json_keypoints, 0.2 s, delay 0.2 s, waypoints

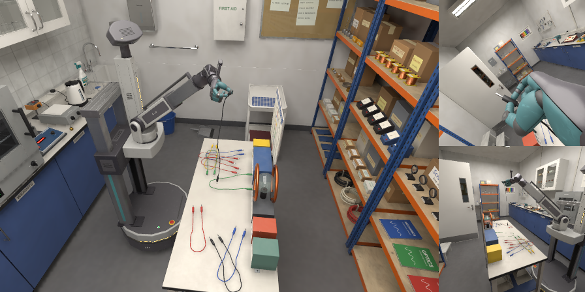R 636 -417 659, 80 -55 -23, -57 -82 0, 0, tips 20 36 104, 19 58 104, 7 32 71, -8 29 64, -17 31 56. Base. Camera 644 -1469 1152, -4 81 -59, 100 6 1
{"arm": {"points": [539.6, -351.1, 686.9, 641.5, -408.9, 659.1, 630.2, -425.4, 659.1], "thumb": [19.9, 36.1, 104.2], "index": [18.9, 58.4, 103.8], "middle": [7.1, 32.3, 70.7], "ring": [-8.0, 29.0, 64.4], "little": [-16.8, 30.6, 56.5]}, "base": [0.0, 0.0, 0.000]}

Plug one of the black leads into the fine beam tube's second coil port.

{"arm": {"points": [548.2, -358.9, 656.3, 650.6, -411.9, 621.5, 639.6, -429.1, 621.5], "thumb": [20.3, 40.0, 101.6], "index": [19.9, 52.9, 100.7], "middle": [7.1, 32.2, 70.6], "ring": [-8.4, 28.4, 64.3], "little": [-16.5, 30.7, 57.3]}, "base": [-0.1, 0.7, 0.000]}
